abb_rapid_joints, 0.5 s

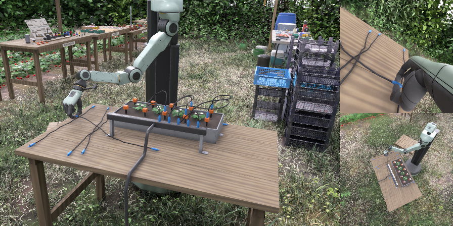R joints 67 38 65 21 -69 -28, 443 -629 794, 6 2 -100, 78 -63 3, 0, tips 22 42 128, 26 67 130, 8 54 76, -13 51 67. Torso joints 565. Base. Camera 2144 -446 1507, -90 21 -38, 21 98 3
MoveAbsJ [67.0,37.8,64.7,20.6,-69.3,-28.5], vmax, fine, tool0;
g_MoveTo 0.0;
Set_thumb [22.3,41.9,127.9];
Set_index [25.8,66.6,130.4];
Set_middle [8.4,54.5,75.9];
Set_ring [-13.3,51.0,67.2];
Set_torso [564.5];
Set_base [0.0,0.0,0.0];

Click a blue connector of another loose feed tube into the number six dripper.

MoveAbsJ [76.9,36.1,65.3,25.2,-71.4,-40.6], vmax, fine, tool0;
Set_thumb [23.5,48.8,125.0];
Set_index [26.7,58.5,125.9];
Set_ring [-13.3,50.8,67.6];
Set_base [-0.2,0.0,0.0];
